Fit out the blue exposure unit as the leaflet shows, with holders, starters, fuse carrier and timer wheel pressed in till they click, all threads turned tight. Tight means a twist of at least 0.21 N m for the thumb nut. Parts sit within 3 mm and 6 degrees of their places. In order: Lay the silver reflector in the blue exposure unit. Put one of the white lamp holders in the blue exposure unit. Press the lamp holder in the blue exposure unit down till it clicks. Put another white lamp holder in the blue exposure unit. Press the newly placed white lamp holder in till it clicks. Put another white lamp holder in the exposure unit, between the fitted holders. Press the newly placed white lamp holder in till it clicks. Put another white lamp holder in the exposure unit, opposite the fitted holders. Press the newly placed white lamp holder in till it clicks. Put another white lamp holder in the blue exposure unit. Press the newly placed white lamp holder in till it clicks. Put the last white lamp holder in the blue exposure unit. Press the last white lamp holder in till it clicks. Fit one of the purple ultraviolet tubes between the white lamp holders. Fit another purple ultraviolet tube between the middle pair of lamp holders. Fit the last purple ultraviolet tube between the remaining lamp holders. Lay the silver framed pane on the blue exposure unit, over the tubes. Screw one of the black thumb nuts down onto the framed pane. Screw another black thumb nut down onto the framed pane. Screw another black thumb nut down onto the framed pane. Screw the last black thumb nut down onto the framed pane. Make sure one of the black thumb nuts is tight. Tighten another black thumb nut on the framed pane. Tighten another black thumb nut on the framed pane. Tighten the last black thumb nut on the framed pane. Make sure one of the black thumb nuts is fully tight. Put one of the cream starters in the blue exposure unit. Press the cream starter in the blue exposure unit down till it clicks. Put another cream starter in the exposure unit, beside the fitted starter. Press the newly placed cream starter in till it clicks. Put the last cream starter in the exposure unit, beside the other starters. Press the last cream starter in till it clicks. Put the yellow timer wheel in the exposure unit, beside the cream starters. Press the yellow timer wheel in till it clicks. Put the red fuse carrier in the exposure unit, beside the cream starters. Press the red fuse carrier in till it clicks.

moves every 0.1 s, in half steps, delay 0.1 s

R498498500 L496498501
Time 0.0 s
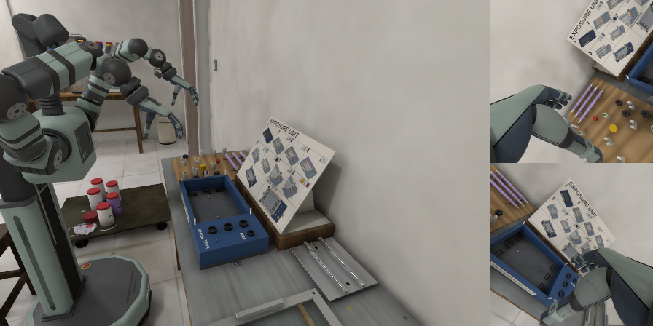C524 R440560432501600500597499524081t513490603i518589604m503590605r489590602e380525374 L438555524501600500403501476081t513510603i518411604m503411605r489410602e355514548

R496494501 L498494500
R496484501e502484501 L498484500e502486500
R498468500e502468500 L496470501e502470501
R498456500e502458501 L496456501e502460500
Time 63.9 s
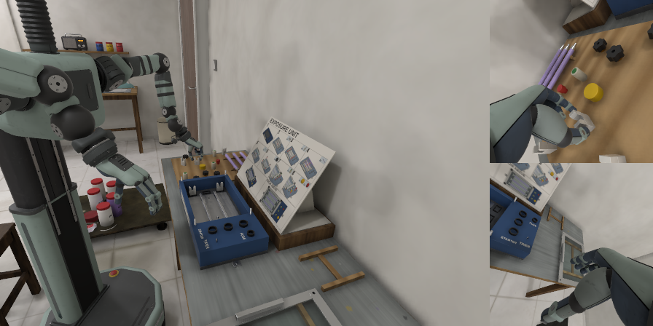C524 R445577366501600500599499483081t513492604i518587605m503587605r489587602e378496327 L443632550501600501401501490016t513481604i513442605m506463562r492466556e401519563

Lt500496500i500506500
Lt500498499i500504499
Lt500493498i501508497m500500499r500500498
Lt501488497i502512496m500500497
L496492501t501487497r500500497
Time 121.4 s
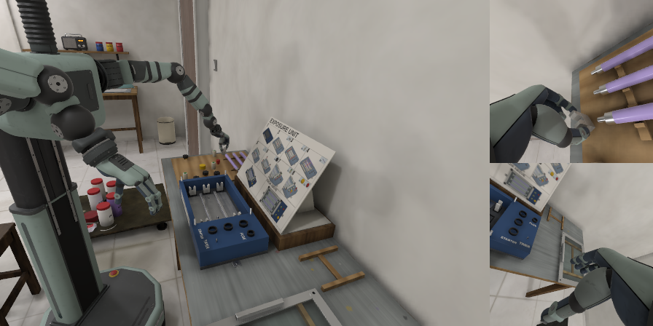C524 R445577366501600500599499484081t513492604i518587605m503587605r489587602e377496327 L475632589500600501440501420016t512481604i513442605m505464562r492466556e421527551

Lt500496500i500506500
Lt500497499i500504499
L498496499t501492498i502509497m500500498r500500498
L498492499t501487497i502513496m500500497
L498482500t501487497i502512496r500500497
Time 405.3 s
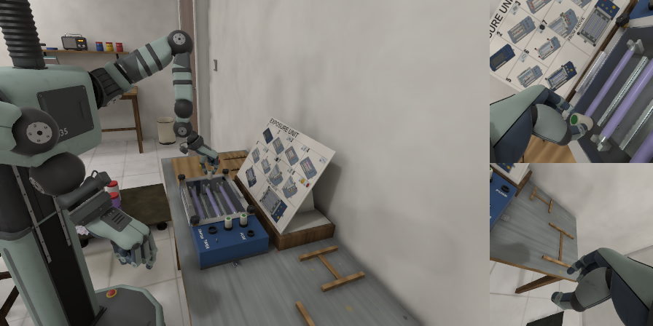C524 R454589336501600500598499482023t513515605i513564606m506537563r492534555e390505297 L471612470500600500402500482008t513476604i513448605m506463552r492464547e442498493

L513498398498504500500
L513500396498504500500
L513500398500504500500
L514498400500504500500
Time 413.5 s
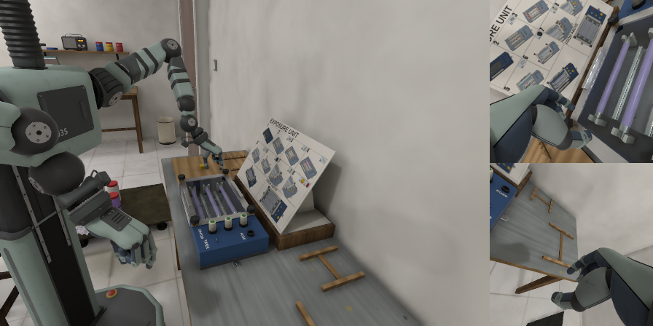C524 R454589336501600500598499482023t513515605i513564606m506537563r492534555e389505297 L472612486501600500400501505026t513487604i513433606m505463562r492466555e426504518

L463528597502506500500e459504528
L461528597500506500500e487496505
L461528599502506500500e503498497
L463526599502504500500e499510504
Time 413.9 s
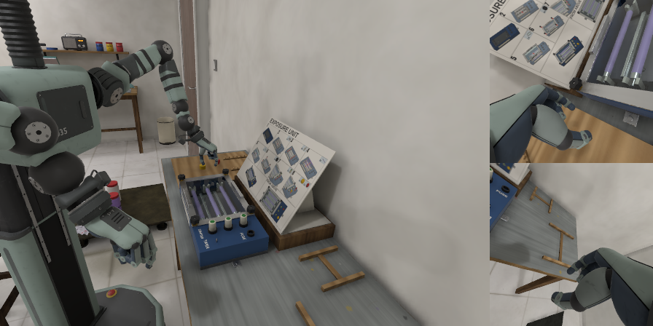C524 R454589336501600500598499482023t513515605i513564606m506537563r492534555e390505297 L464618507501600501400501510026t513487604i513433606m505463562r492466555e416506526

L461526599500504500500
L461526597500504500500
L461528597500504500500
L463532591500504500500
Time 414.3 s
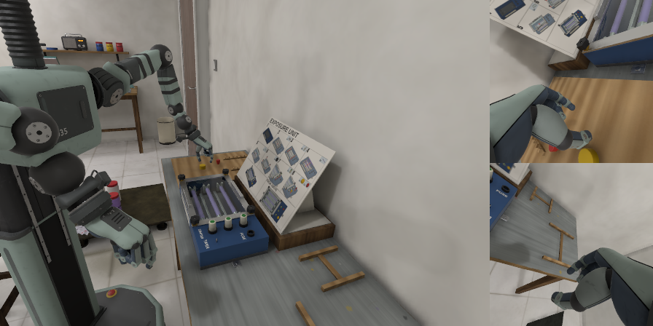C524 R454589336501600500598499482023t513515605i513564606m506537563r492534555e390505297 L456624529501600501401501513026t513487604i513433606m505463562r492466555e414510528

L470536575500504500500
L479528552
L489512523
L497500503502500500500
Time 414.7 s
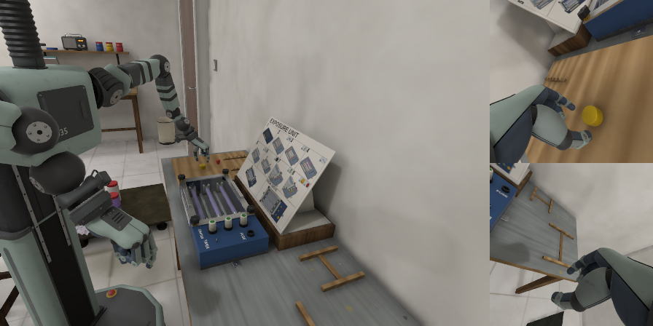C524 R454589336501600500598499482023t513515605i513564606m506537563r492534555e390505297 L451631544501600501401500516026t513487604i513433606m505463562r492466555e410519533

hold
hold
hold
hold
hold
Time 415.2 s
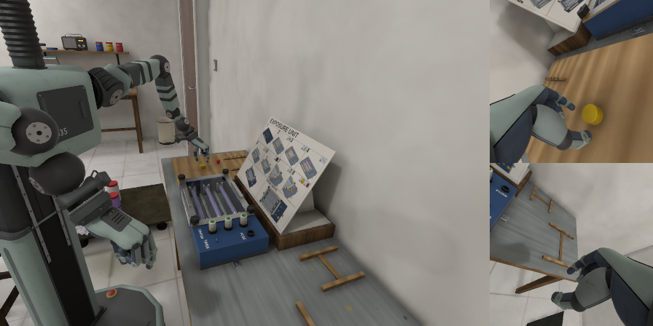C524 R454589336501600500598499482023t513515605i513564606m506537563r492534555e390505297 L451631544501600502401500516026t513487604i513433606m505463562r492466555e409520533

L499498496
hold
hold
hold
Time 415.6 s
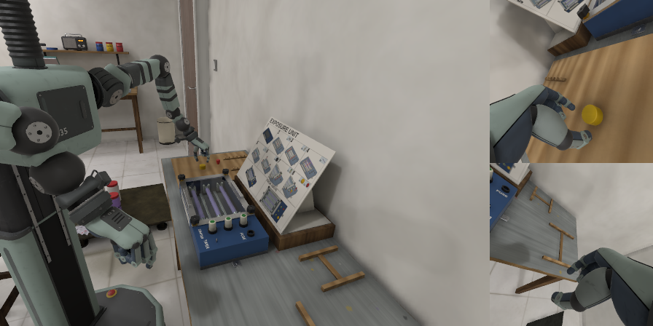C524 R454589336501600500598499482023t513515605i513564606m506537563r492534555e390505297 L451631543501600502401500516026t513487604i513433606m505463562r492466555e409520533

L499508488
L501518477
L500522482
L498522492
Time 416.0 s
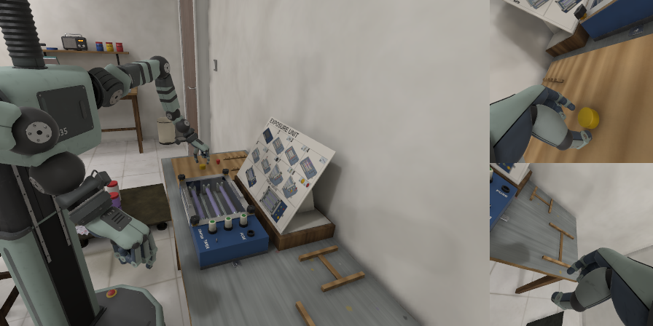C524 R454589336501600500598499482023t513515605i513564606m506537563r492534555e390505297 L451633541501600502401500516026t513487604i513433606m505463562r492466555e409521533

L497514497
hold
hold
hold
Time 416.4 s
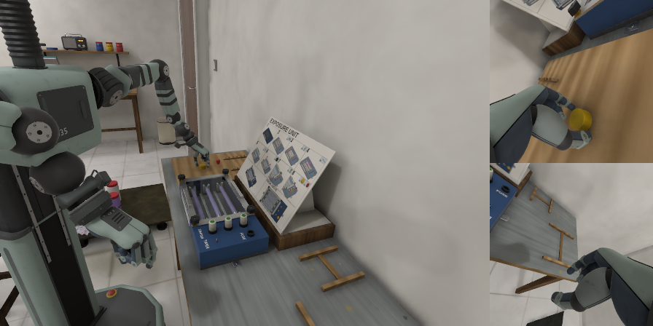C524 R454589336501600500598499482023t513515605i513564606m506537563r492534555e390505297 L451637540501600502401500516026t513487604i513433606m505463562r492466555e408524534

hold
L500500498t500498500i500504500
Lt500496500i500505500
L498500500i500505500
Lt500496500i500506499
Lt500496500i500506500
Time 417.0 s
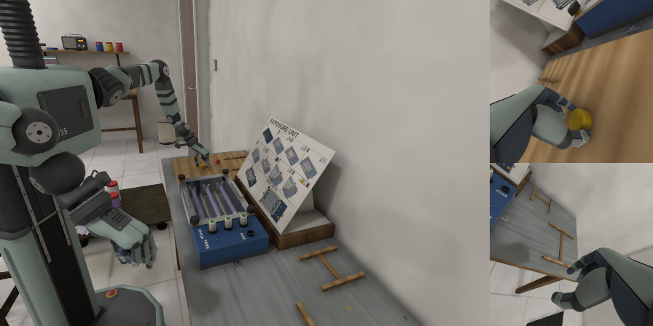C524 R454589336501600500598499482023t513515605i513564606m506537563r492534555e390505297 L451637540501600502401500516022t513485604i513437606m505463562r492466555e408524534

Lt500496500i500505500
Lt500499500i500501500
Lt500495499i500505498
Lt501489498i501511497m500500497r500500498
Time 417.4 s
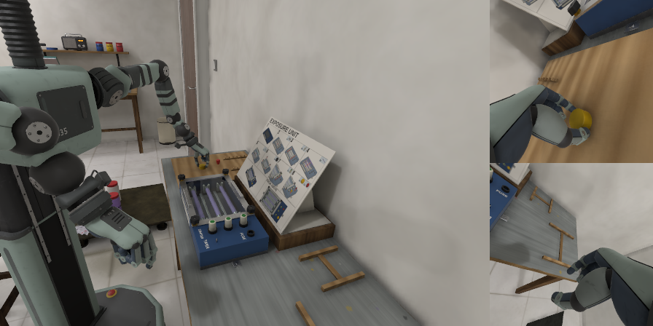C524 R454589336501600500598499482023t513515605i513564606m506537563r492534555e390505297 L451637540501600502401500516018t513483604i513441606m505463562r492466555e408524534

L498498499t501486497i502513496
L498492499r500500497
L498482499t501486497i502513497m500500497
L498466499r500500498
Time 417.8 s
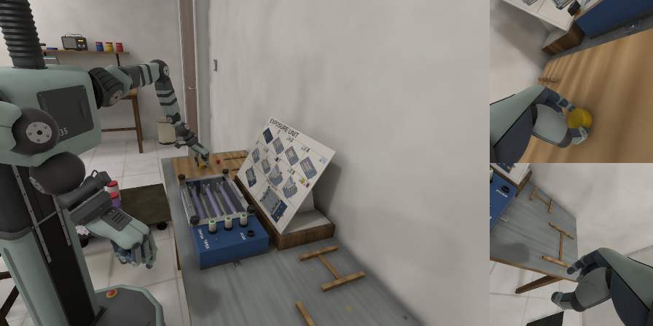C524 R454589336501600500598499482023t513515605i513564606m506537563r492534555e390505297 L451636540501600502401500516016t513481604i513443605m505463559r492466553e408524534

L498456499m500500497r500500498
L498468499
Lm500500498r500500498
hold
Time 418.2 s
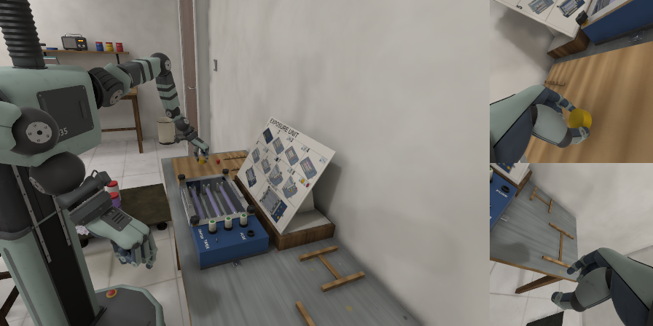C524 R454589336501600500598499482023t513515605i513564606m506537563r492534555e390505297 L451629540501600502401500516016t513481604i514443605m505463556r492466551e411517532

Lm500500498r500500498
hold
hold
L513484460t502486497m500499499r500499499e506480492
